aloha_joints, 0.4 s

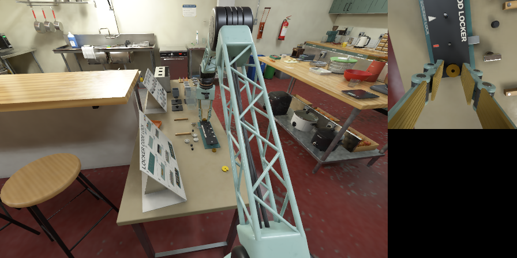R joints 26 51 76 0 54 -168, 870 -415 59, 0 0 -100, 62 79 0, 37. Torso joints 34. Base. Head -31 36. Camera 55 165 680, 69 -41 -59, -51 -86 0
[0.458, 0.885, 1.319, -0.004, 0.939, -2.932, 0.21, 0.034, 0.000, 0.000, 0.000, -0.538, 0.628]

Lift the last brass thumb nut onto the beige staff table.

[0.458, 0.885, 1.318, -0.002, 0.941, -2.472, 0.21, 0.034, 0.000, 0.000, 0.000, -0.538, 0.629]
